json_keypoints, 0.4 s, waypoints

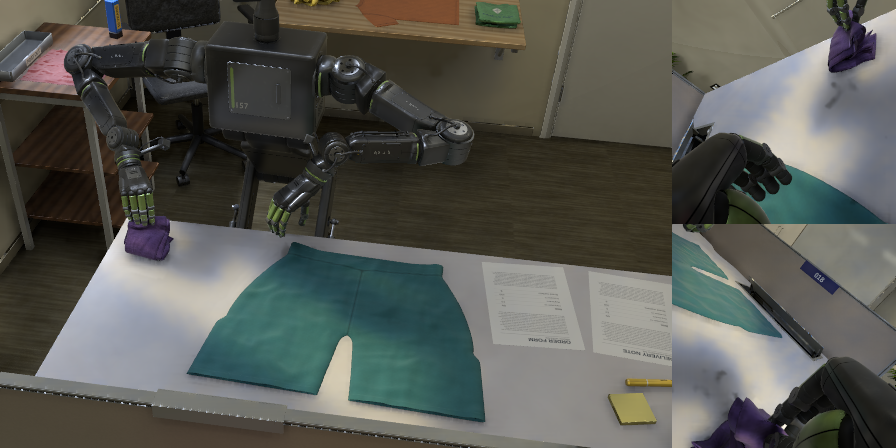R 335 -232 818, 32 23 -92, 77 50 40, 1, tips 17 38 124, 21 56 127, 3 52 127, -12 47 121, -27 49 109. L 359 140 886, 1 1 -100, -58 81 0, 49, tips 15 -15 124, 21 -79 125, 4 -79 125, -12 -79 122, -27 -81 110. Base. Camera 1849 489 2027, -79 -12 -60, -18 98 4
{"right": {"points": [296.1, -258.8, 928.6, 327.0, -236.7, 814.3, 343.0, -226.4, 822.5], "thumb": [17.3, 38.1, 124.2], "index": [21.3, 55.6, 127.0], "middle": [3.0, 52.0, 126.6], "ring": [-12.2, 47.1, 121.3], "little": [-27.5, 49.0, 109.3]}, "left": {"points": [358.6, 139.4, 1005.6, 339.0, 168.3, 885.7, 379.4, 112.0, 885.5], "thumb": [15.2, -14.7, 124.4], "index": [21.2, -79.2, 125.2], "middle": [4.2, -78.9, 125.0], "ring": [-12.3, -78.9, 121.7], "little": [-27.4, -80.7, 109.7]}, "base": [0.0, 0.0, 0.000]}

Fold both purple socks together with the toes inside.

{"right": {"points": [293.3, -260.0, 926.9, 325.1, -237.3, 812.9, 340.5, -227.4, 821.0], "thumb": [22.6, 86.1, 92.2], "index": [18.3, 23.0, 110.1], "middle": [5.6, 34.9, 116.3], "ring": [-12.1, 47.7, 121.1], "little": [-27.1, 49.3, 109.2]}, "left": {"points": [358.7, 139.5, 1005.4, 339.0, 168.3, 885.5, 379.4, 112.0, 885.4], "thumb": [15.2, -14.1, 124.5], "index": [21.3, -79.1, 125.3], "middle": [4.2, -78.8, 125.0], "ring": [-12.3, -79.1, 121.7], "little": [-27.9, -80.2, 109.6]}, "base": [-0.1, -0.2, 0.000]}
